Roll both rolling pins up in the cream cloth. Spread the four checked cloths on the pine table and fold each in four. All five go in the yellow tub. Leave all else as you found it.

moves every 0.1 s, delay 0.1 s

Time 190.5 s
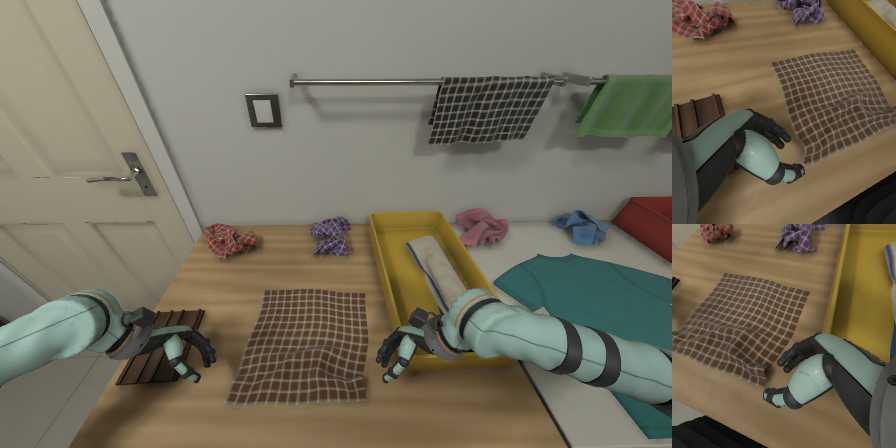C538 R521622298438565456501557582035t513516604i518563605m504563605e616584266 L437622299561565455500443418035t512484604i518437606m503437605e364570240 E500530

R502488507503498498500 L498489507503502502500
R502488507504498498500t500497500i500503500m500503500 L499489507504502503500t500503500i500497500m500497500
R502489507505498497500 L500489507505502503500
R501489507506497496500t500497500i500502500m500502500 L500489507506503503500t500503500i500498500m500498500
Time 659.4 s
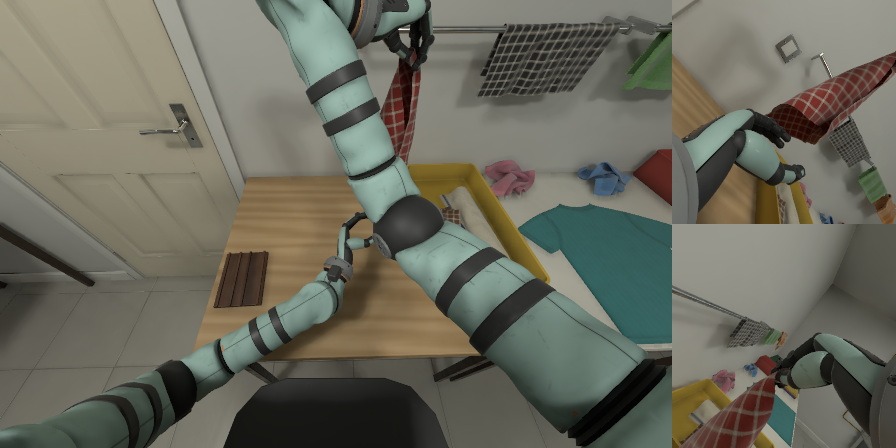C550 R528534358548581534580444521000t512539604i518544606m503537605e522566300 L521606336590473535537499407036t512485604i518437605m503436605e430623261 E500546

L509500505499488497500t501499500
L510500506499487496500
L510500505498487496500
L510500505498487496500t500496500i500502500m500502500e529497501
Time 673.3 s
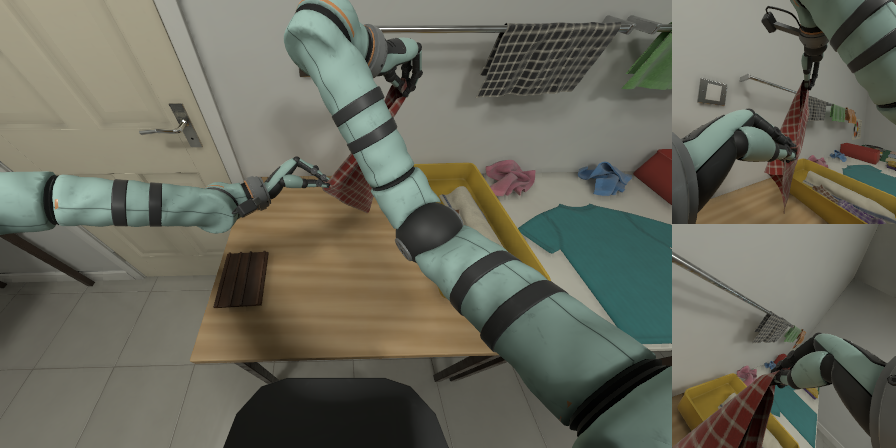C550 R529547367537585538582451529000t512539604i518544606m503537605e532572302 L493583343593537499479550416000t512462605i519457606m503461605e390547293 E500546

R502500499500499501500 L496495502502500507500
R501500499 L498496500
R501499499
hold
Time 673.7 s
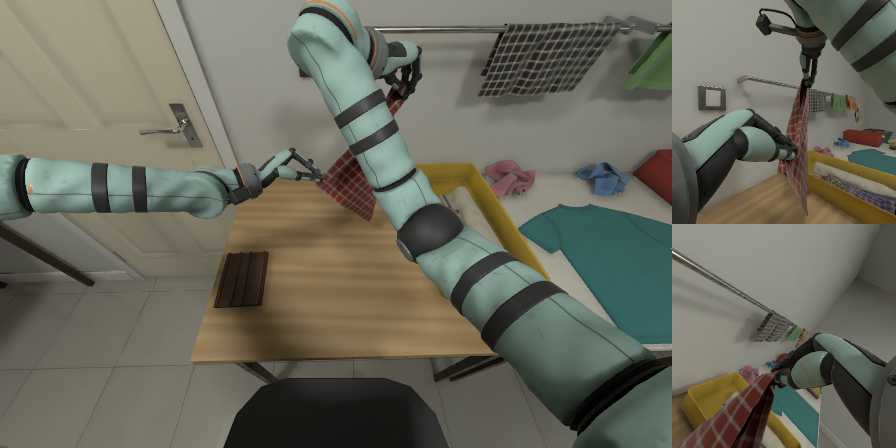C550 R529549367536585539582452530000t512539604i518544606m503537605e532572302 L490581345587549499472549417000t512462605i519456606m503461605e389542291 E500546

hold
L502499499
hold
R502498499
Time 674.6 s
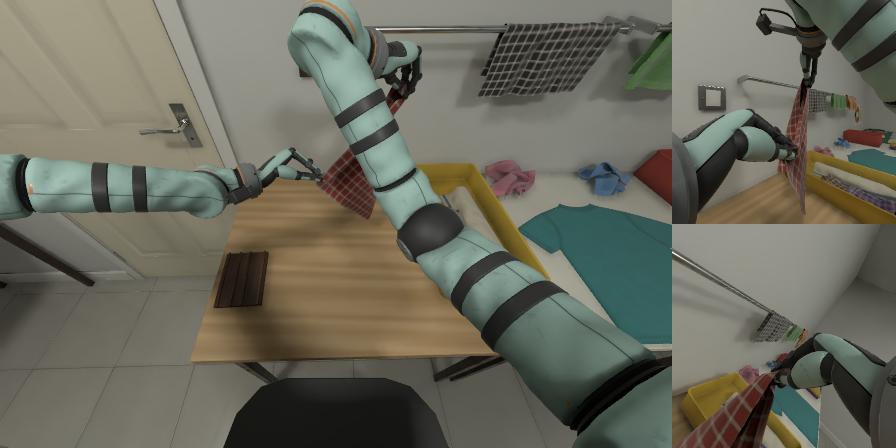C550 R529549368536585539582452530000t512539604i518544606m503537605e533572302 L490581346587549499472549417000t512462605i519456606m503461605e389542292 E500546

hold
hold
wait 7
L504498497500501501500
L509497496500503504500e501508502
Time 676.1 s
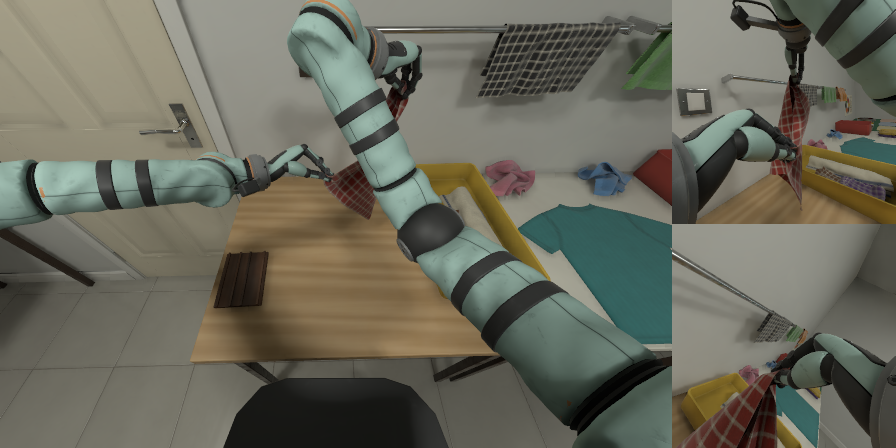C550 R529549368536585539582452530000t512539604i518544606m503537605e533572302 L495579345581558494461546420000t512462605i519457606m503461605e389548292 E500546

L492488513502495511500e499528497
L483488516502492510500e499527496
L477489518502490509500e499524495
L477492516501490507500e499519495
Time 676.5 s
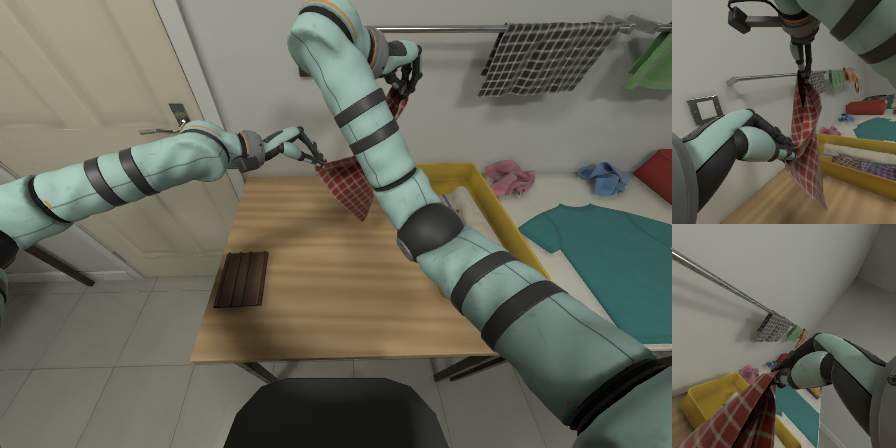C550 R529548367536585539582452530000t512539604i518544606m503537605e532572302 L489575352571571503461542418000t512462605i519457606m503461605e388559291 E500546

L484495510500493505500e500512497
L493497504e500505499
hold
hold
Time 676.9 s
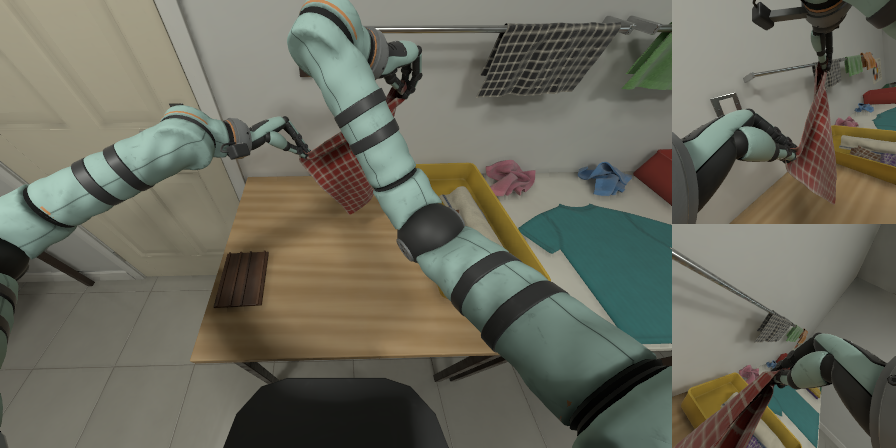C550 R529549368536585539582452530000t512539604i518544606m503537605e533572302 L482574356566575508465540415000t512462605i519457606m503461605e388565289 E500546

hold
hold
hold
hold
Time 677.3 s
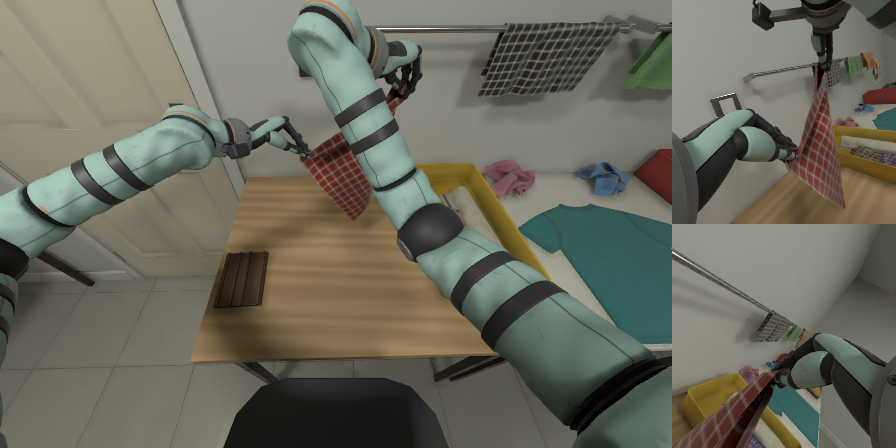C550 R529549367536585539582452530000t512539604i518544606m503537605e533572302 L482574356566575508465540415000t512462605i519456606m503462605e388565289 E500546

hold
hold
R503502501 L499496504500498502500
R503505502500498501500e510501503 L495493509500496504500
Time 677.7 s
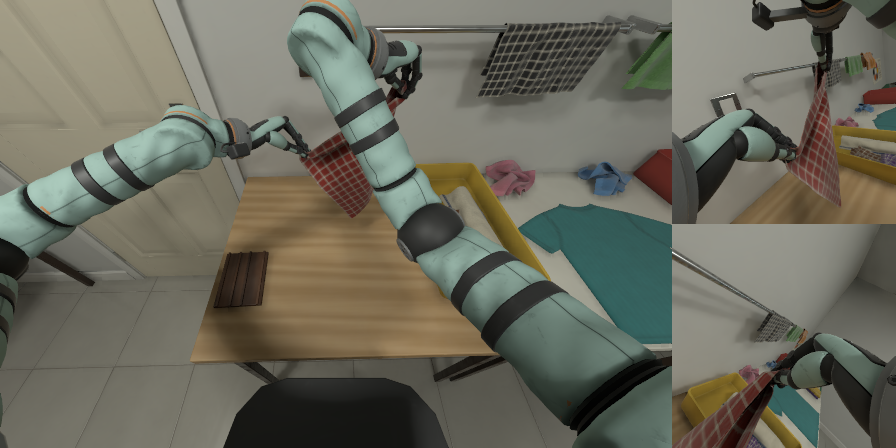C550 R529549368536585539582452530000t512539604i518544606m503537605e533572302 L482574357566575509465540415000t512462605i519456606m503462605e388565289 E500546

R502508504500497502500 L493490514499494506500
R503509505500497502500 L492488517498493508500
R503510505500498502500 L493487517498492509500
R502509505500498502500 L494487515499492509500
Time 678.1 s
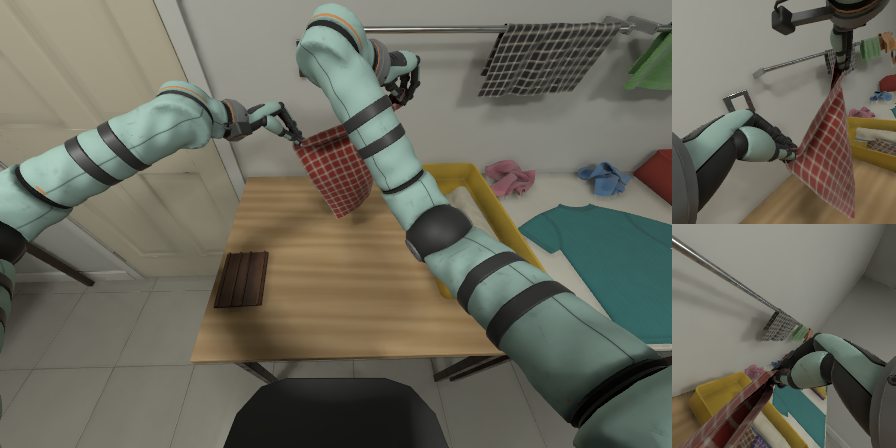C550 R530553370532586540582454533000t512539604i518544606m503537605e536573303 L478570364557581513470535411000t512462605i519456606m503462605e390560292 E500546

R502507504500497502500 L496488513499492508500
R502506504 L498488511498492508500
R502506503500498502500 L499489509497492509500
R503506503500498502500 L500489508497491509500
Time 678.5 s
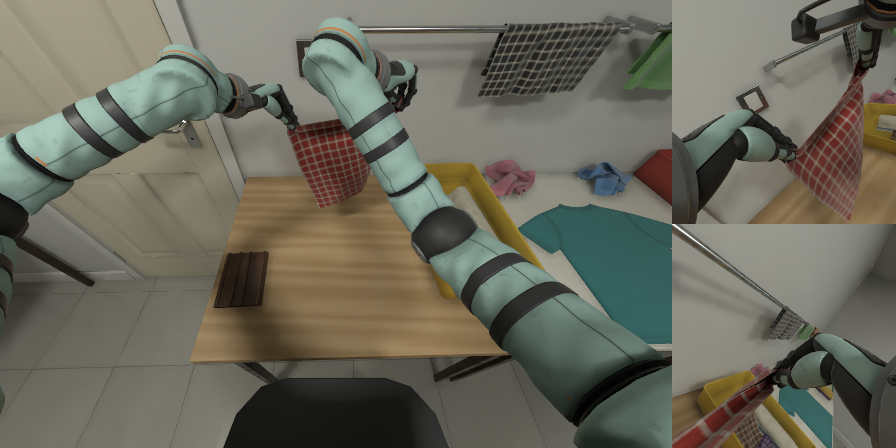C550 R530557373529587541582456535000t512539604i518544606m503537605e539575303 L476566370545588516476529407000t512462605i519457606m503462605e394552296 E500546

R503505503 L501488507497491508500
R502504502500499501500 L502489506497492507500
R502502501 L501491504498494506500
R502500500500499501500 L501493501498495505500
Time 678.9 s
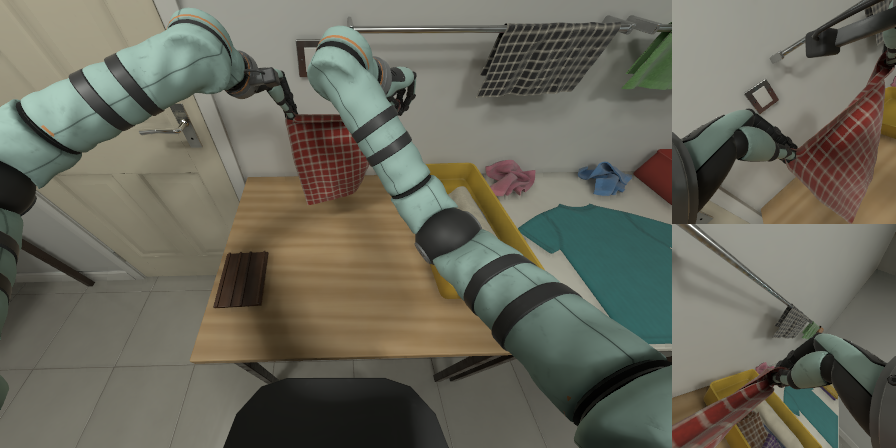C550 R530560375526587541583457537000t513539604i518543606m503539606e540576303 L476562374532593517485522404000t512462605i519457606m503462605e400545300 E500546

L501496500
hold
hold
hold
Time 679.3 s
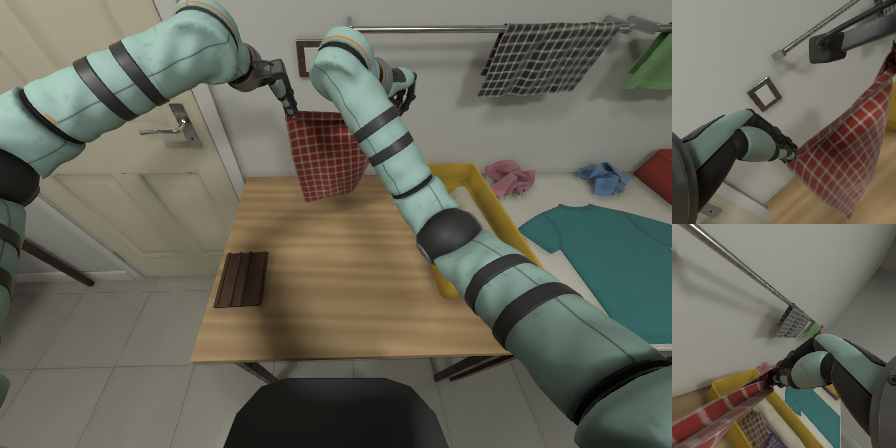C550 R530560375525587541583458538000t513539604i518543606m503538605e541576303 L476561375529594516488520403000t512462605i519457606m503462605e402542301 E500546

hold
L500498498
hold
hold
hold
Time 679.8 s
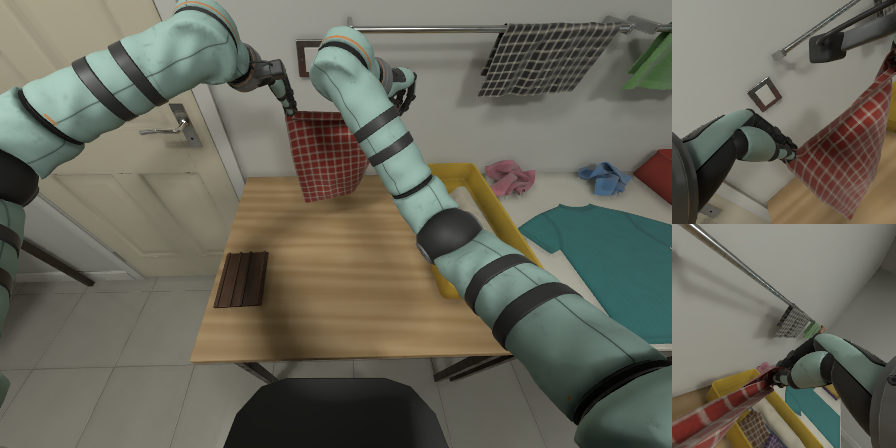C550 R530560375525587541583458538000t513539604i518543606m503538605e541576303 L476561374529594516488520403000t512462605i519457606m503462605e402543301 E500546

hold
hold
hold
hold
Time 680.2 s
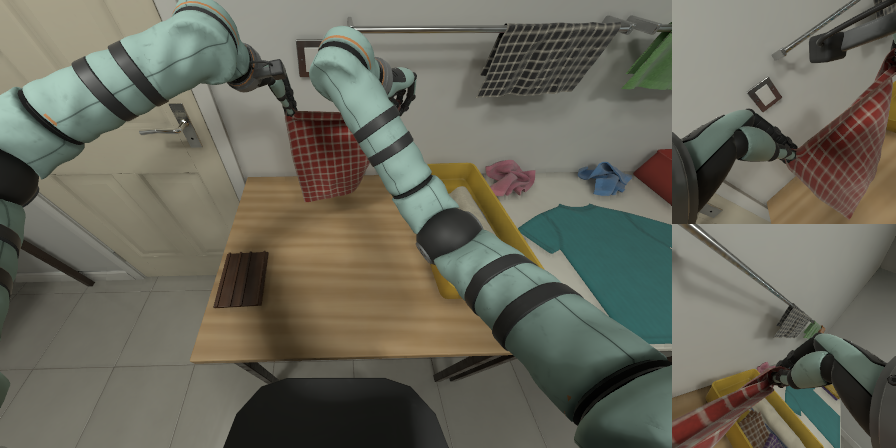C550 R530560375525587541583458538000t513539604i518544606m503538605e541576303 L476561374529594516488520403000t512462605i519457606m503462605e402543301 E500546

hold
hold
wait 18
R501501499 L502494499500500498500
R501503499499501501500 L503489499499500495500
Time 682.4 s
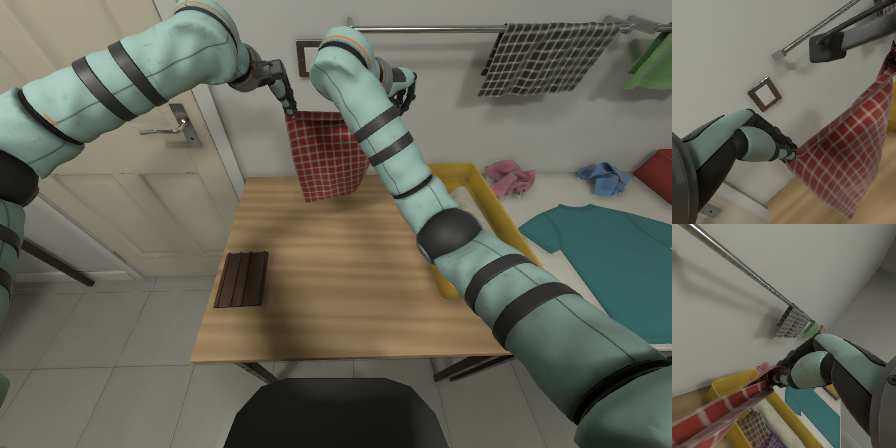C550 R530560375525587541583458538000t513539604i518544606m503538606e541576303 L476561374529594516488520403000t512462605i519457606m503462605e402543301 E500546

R501505499498502502500 L505484500499500492500
R501506499498502502500 L506481500499500490500
R502506499498503502500 L507480499498500490500
R501506499498503502500 L507480499498500490500
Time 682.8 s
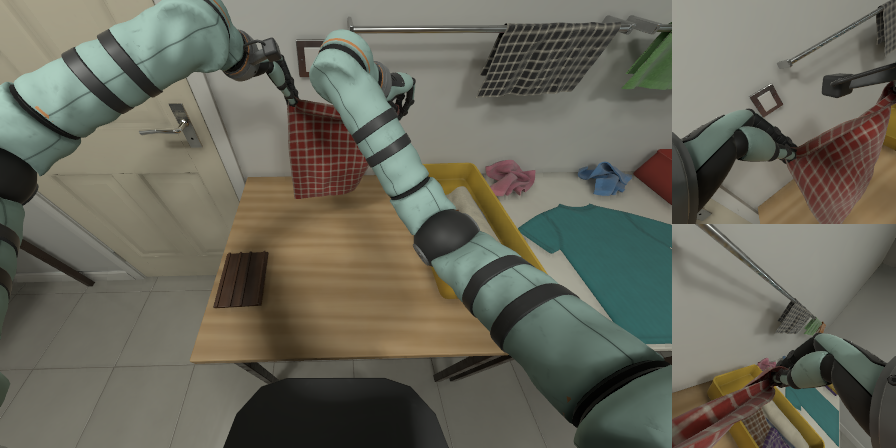C550 R530563375524589538584461537000t513539604i518544606m503538606e540576303 L478555375539591515490520402000t512462605i519457606m503462605e402542301 E500546

R501506499498502502500 L508481499498500490500
R501505499498502502500 L510481499499500490500
R501505499498502502500 L511481500499500490500
R502505499499502503500 L511481499498500490500
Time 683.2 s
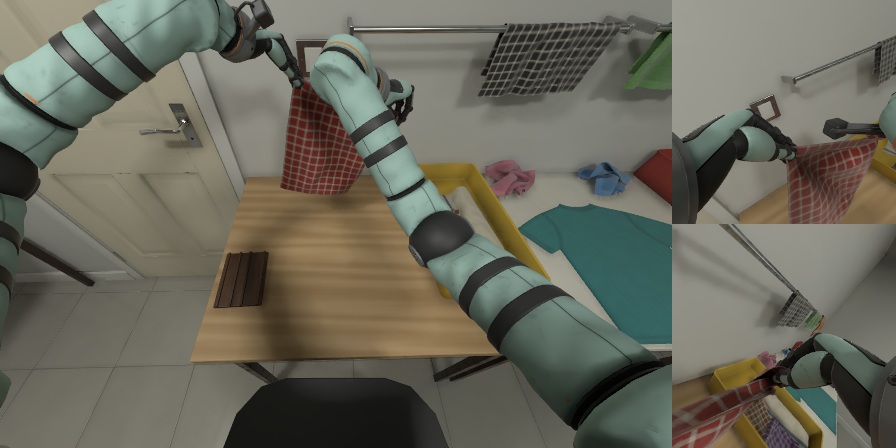C550 R530566375523591535587465535000t513539604i518544606m503539606e538576302 L481547375553584512493518402000t512462605i519457606m503462605e403541301 E500546

R502504499499502503500 L512482499499500491500
R501504499498502502500 L512483499499500491500
R501503499498502501500 L510486498499500493500
R502502499 L507490499499500495500
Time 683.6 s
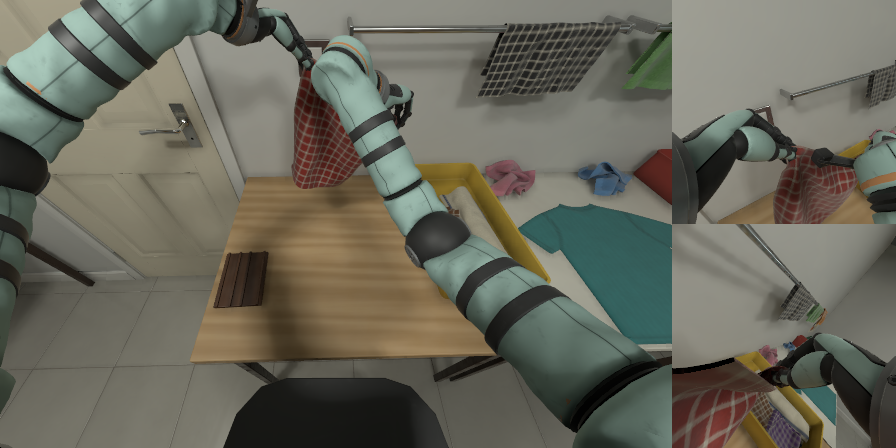C550 R530569375521593532589469533000t513540604i518544606m503538606e536576302 L487539375564576510496516401000t512461605i519457606m503462605e406540303 E500546

R502501499500501501500 L503494499
R502500499
L500497498
hold
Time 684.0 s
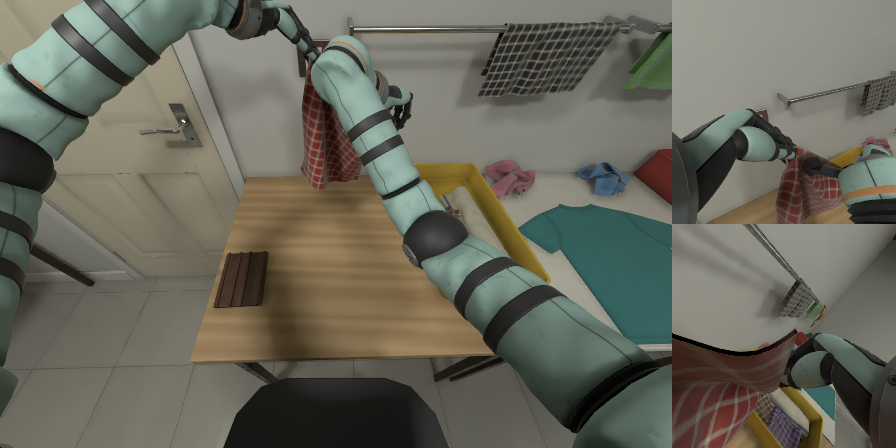C550 R530569375520593531590470532000t513540604i518544606m503539606e535576302 L489537375568573509496515401000t512461605i519457606m503462605e407540303 E500546

hold
hold
hold
hold
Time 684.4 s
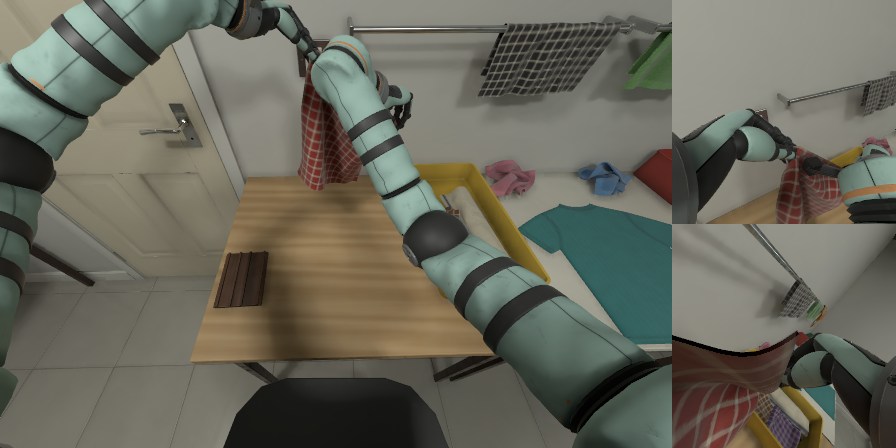C550 R530569375520593531590470532000t513540604i518544606m503539606e535576302 L489537375568573509496515401000t512461605i519457606m503462605e407540303 E500546

Ri496474486
hold
hold
hold
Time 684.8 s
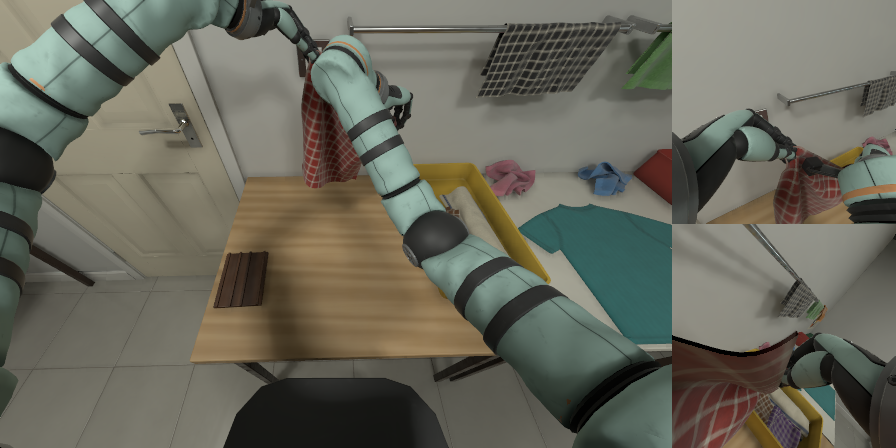C550 R530569375520593531590470532000t513540604i519544606m503539606e535576302 L489537375568573509496515401000t512461605i519457606m503462605e407540303 E500546

hold
hold
hold
hold
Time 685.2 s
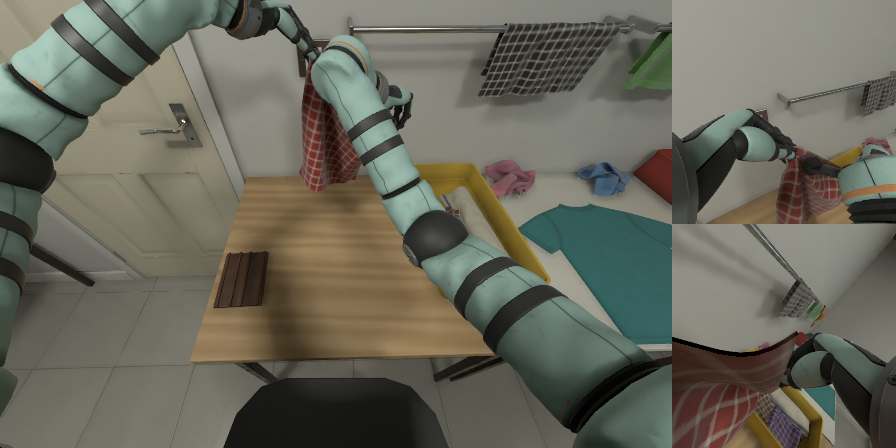C550 R530569375520593531590470532000t513540604i519544606m503539606e535576302 L489537375568573509496515401000t512461605i519457606m503462605e407540303 E500546

hold
hold
hold
hold
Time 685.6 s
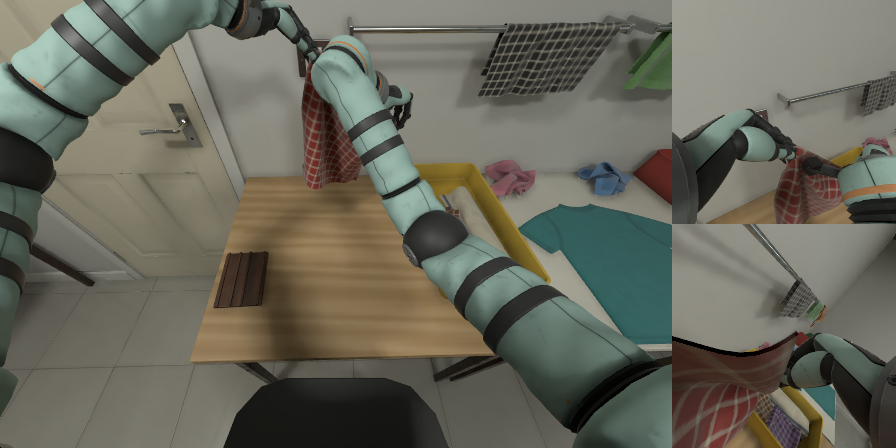C550 R530569375520593531590470532000t513540604i519544606m503539606e535576302 L489537375568573509496515401000t512461605i519457606m503462605e407540303 E500546

hold
hold
hold
hold
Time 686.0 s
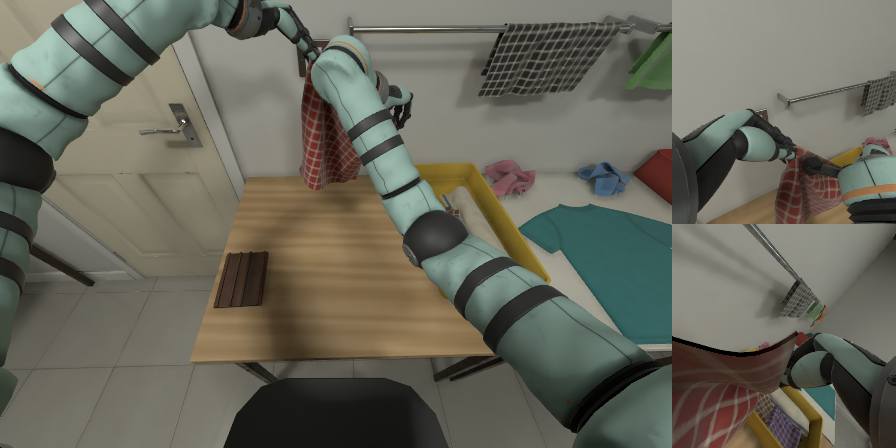C550 R530569375520593531590470532000t513540604i519544606m503539606e535576302 L489537375568573509496515401000t512461605i519457606m503462605e407540303 E500546

hold
hold
hold
hold
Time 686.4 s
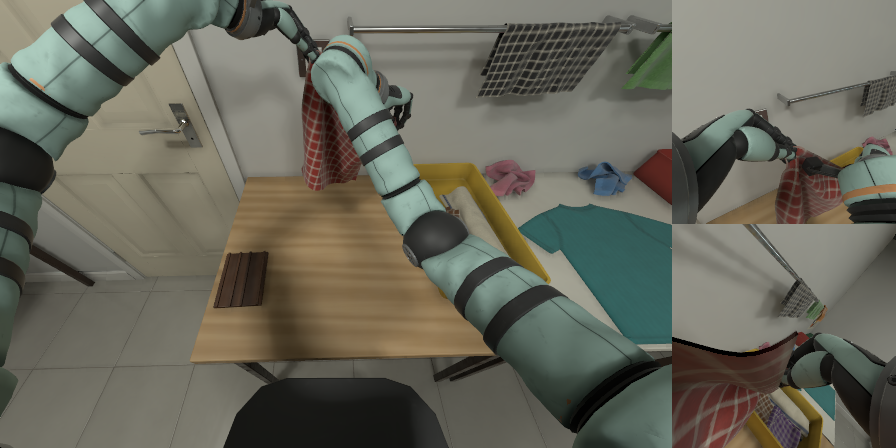C550 R530569375520593531590470532000t513540604i519544606m503539606e535576302 L489537375568573509496515401000t512461605i519457606m503462605e407540303 E500546

hold
hold
hold
hold
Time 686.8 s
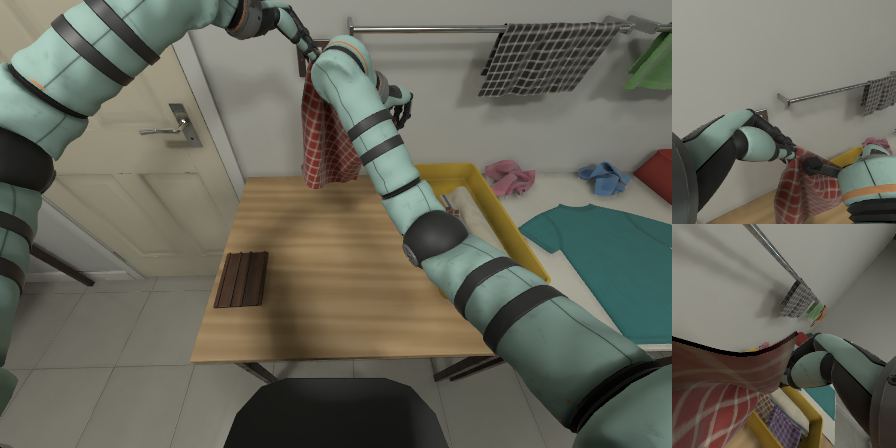C550 R530569375520593531590470532000t513540604i519544606m503539606e535576302 L489537375568573509496515401000t512461605i519457606m503462605e407540303 E500546

hold
hold
hold
hold
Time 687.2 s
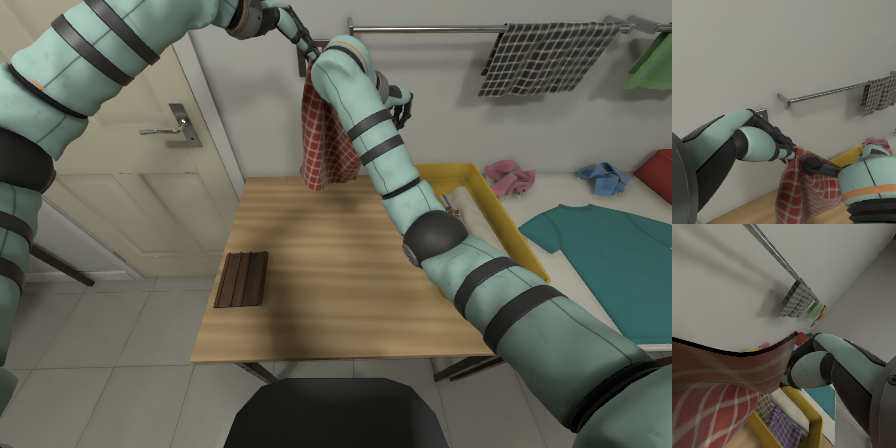C550 R530569375520593531590470532000t513540604i519544606m503539606e535576302 L489537375568573509496515401000t512461605i519457606m503462605e407540303 E500546

hold
hold
hold
hold
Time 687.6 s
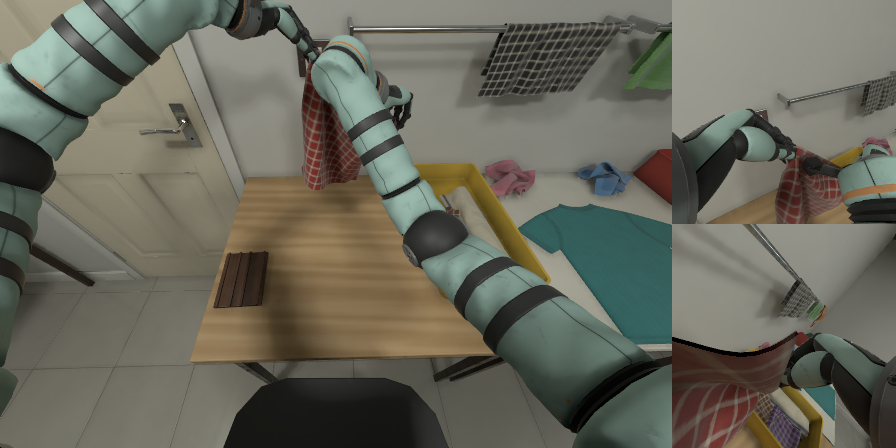C550 R530569375520593531590470532000t513540604i519544606m503539606e535576302 L489537375568573509496515401000t512461605i519457606m503462605e407540303 E500546

hold
hold
L498502499501500502500
R502500499 L496507500502500504500
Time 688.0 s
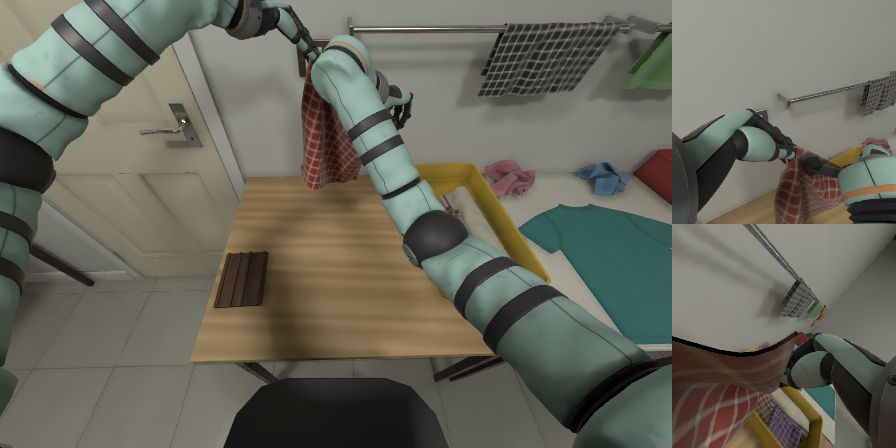C550 R530569375520593531590470532000t513540604i519544606m503539606e535576302 L489537375568573509496516401000t512461605i519457606m503462605e407540303 E500546

R502500500 L494512501502499507500
R502499501e506495504 L492515501502499508500
R501498502 L492517502502499509500
R501498502 L494517502503499509500
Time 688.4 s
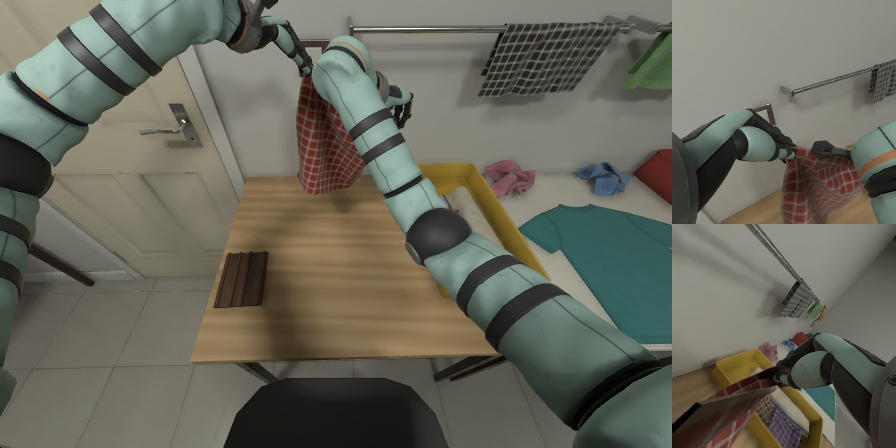C550 R530570376520593530590470531000t513540604i519544606m503539606e537575302 L485544376560579512496518402000t512461605i519457606m503462605e406541303 E500546

R501499502 L495517502503500509500
R501498503 L494517503503500509500
R501497504 L494517504503499509500
R501498504 L495517504503499509500
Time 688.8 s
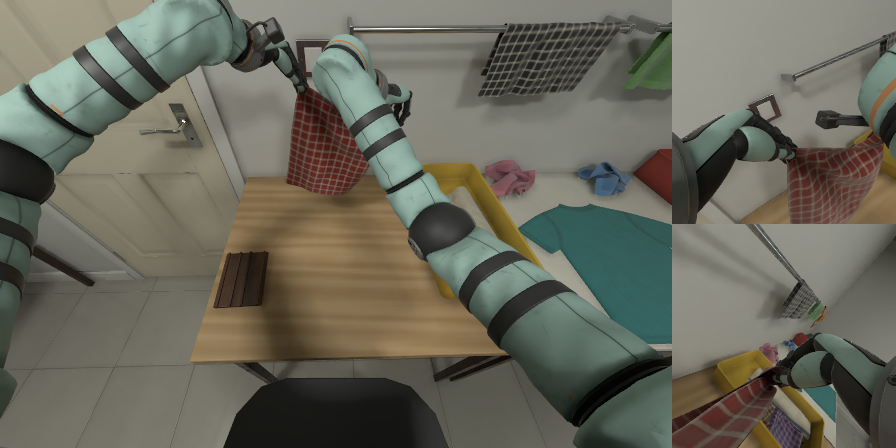C550 R530570378520593530590470532000t513540604i519544606m503539606e537573303 L482551378550585516494522403000t512461605i519457606m503462605e405543302 E500546

R501497505 L496516505504499508500
R500496506 L496516506504499508500
R500496507 L495517506504499508500
R501496507 L495516506504499508500
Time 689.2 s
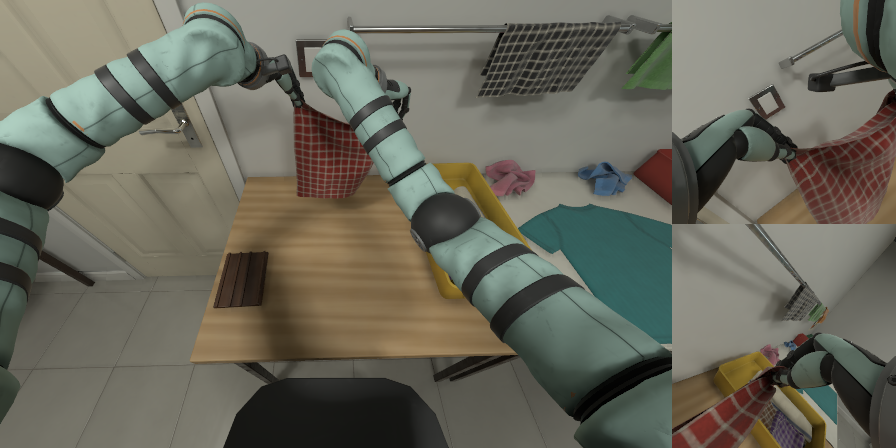C550 R530569381520593530590470532000t513540604i519544606m503539606e538570304 L479561382537590522492527404000t512461605i519457606m503462605e405546303 E500546

R501496505 L497512505503499507500
R501497503 L499508504502499505500
R501498501 L500504501502500503500
L501500499501500501500
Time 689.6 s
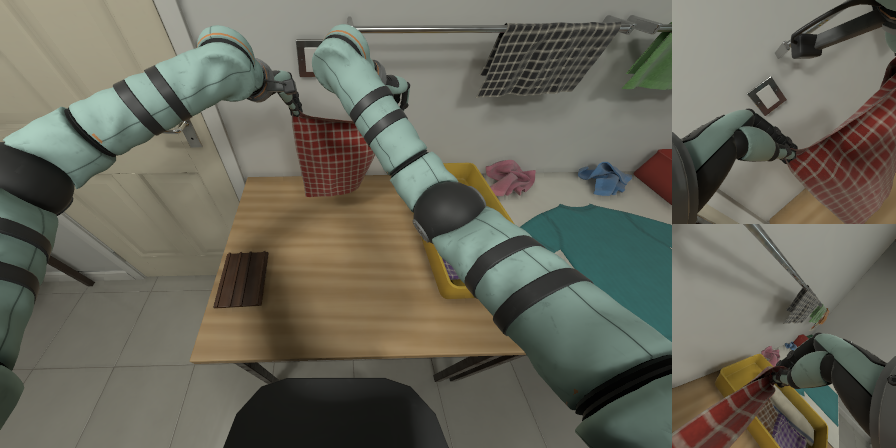C550 R530568384520593530590470532000t513540604i519544606m503539606e538565306 L477567384528592526491530405000t512461605i519457606m503462605e406548303 E500546

R501498498
hold
hold
hold
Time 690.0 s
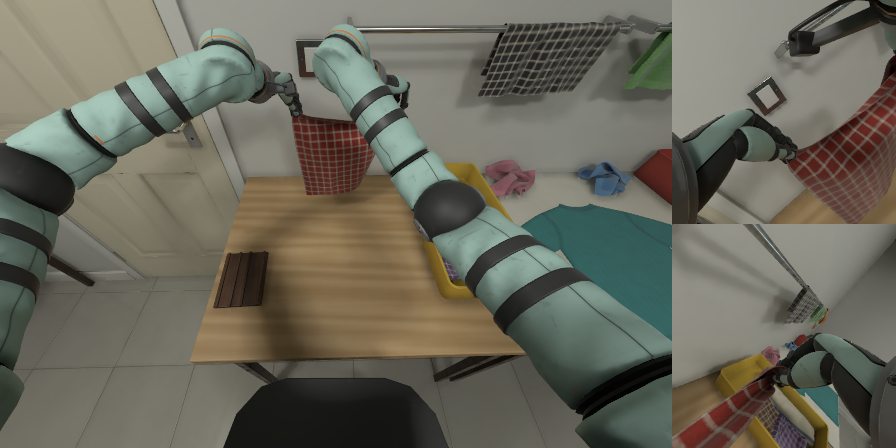C550 R530568384520593530590470532000t513540604i519544606m503539606e538565306 L477567385528592527490530405000t512461605i519457606m503462605e406548303 E500546

hold
hold
R501499498 L501499499
R501505499e501504502 L501505499e502512503
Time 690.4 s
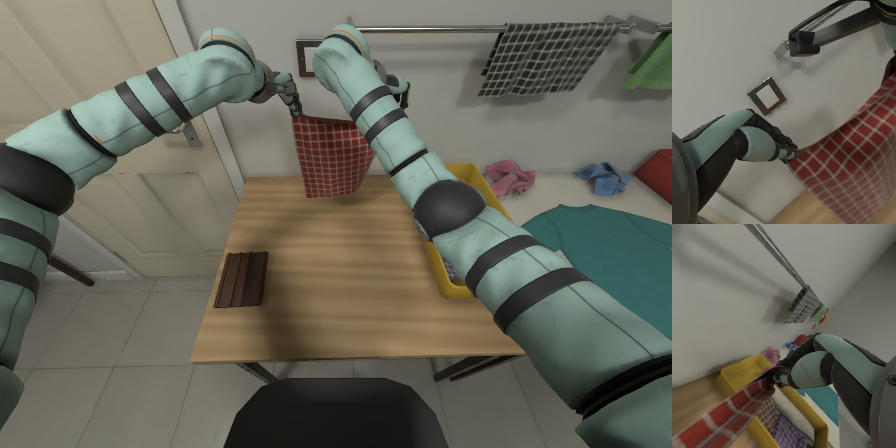C550 R530568384520593530590470532000t513540604i519544606m503539606e538565306 L477567385528592527491530405000t512461605i519457606m503462605e406548303 E500546

R501514499e501516504 L500514499e502528505
R501522500e500526505 L500522500499500500500e502537507
R501524500e500529505 L501523501e502538507
R501521499e499528505 L501521500e502536506
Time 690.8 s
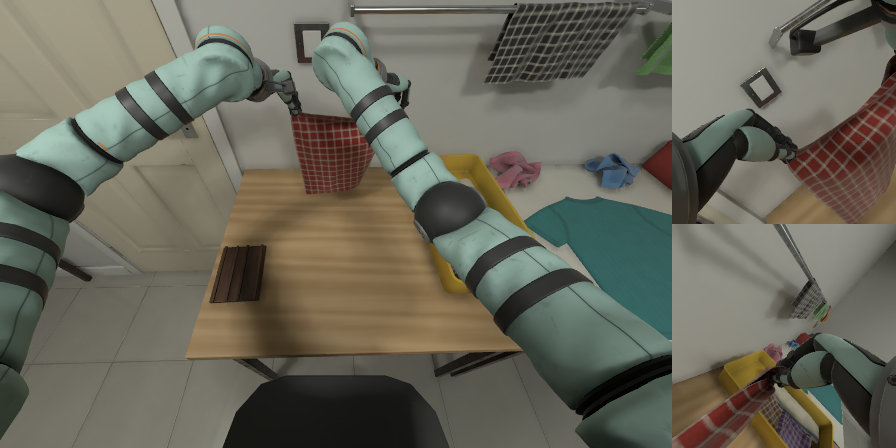C552 R530569382520593530590470532000t513540604i519544606m503539606e538565304 L477568382528593526490529405000t512461605i519457606m503462605e407552302 E500546

R501515497500500500500e498525505 L501515497501500500500e501532506
R501505495e498518506 L501505496e502524506
R501497496 L501497496e503512504
Le503503502
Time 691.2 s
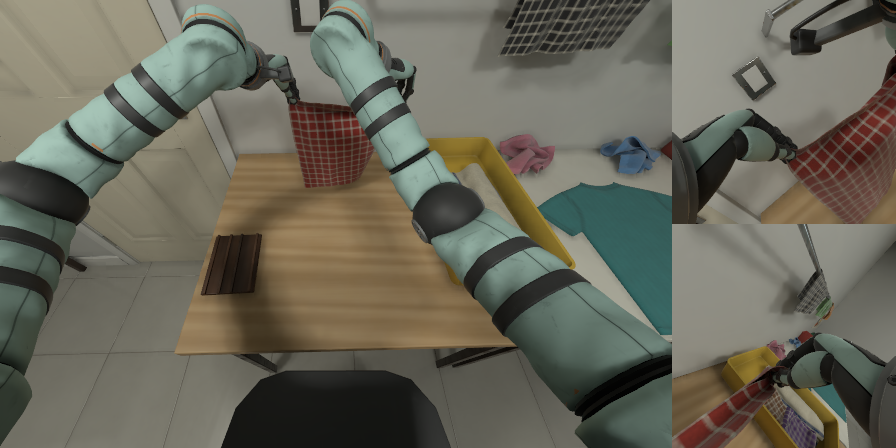C554 R530566377520593530590470532000t513540604i519544606m503539606e537568301 L477565377528592526491530405000t512461605i519457606m503462605e407556300 E500546

L501497498
hold
hold
hold
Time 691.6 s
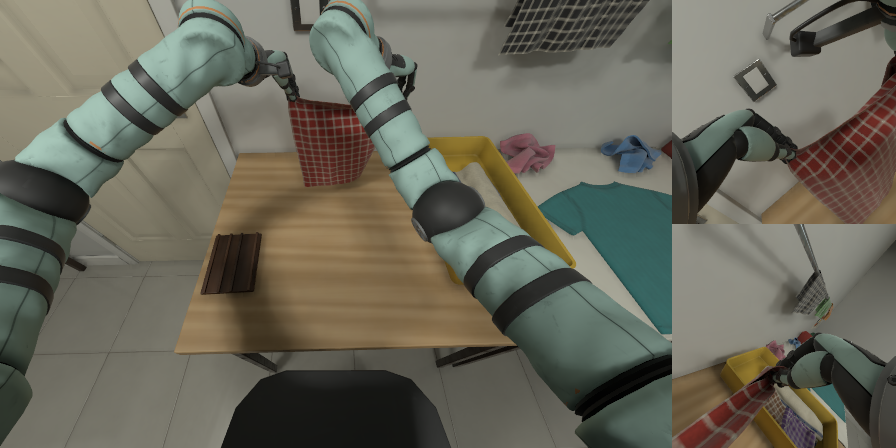C554 R530566377520593530590470532000t513540604i519544606m503539606e537568302 L477564377528592526491530405000t512461605i519457606m503462605e407557300 E500546

hold
hold
hold
hold
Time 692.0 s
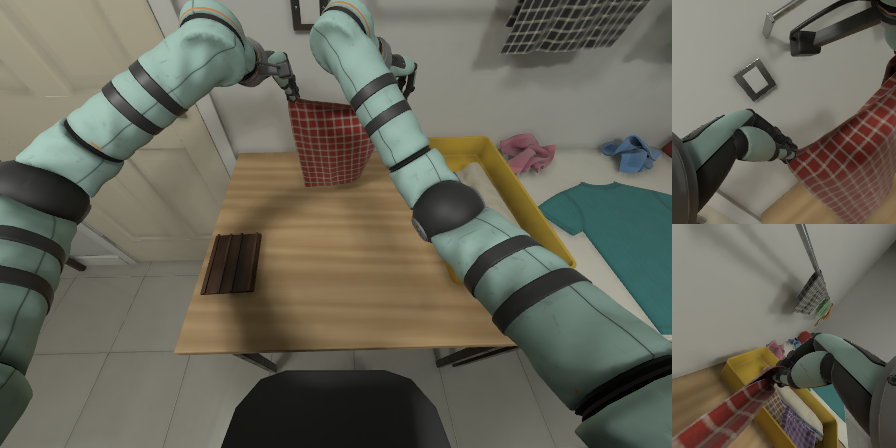C554 R530566377520593530590470532000t513540604i519544606m503539606e537568302 L477564377528592526491530405000t512461605i519457606m503462605e407557300 E500546

hold
R501501499501500500500 L502495500500500498500
R501503500 L504492500499500495500
R501504500500500501500 L506488501497501492500
R501506500 L507485502497501490500
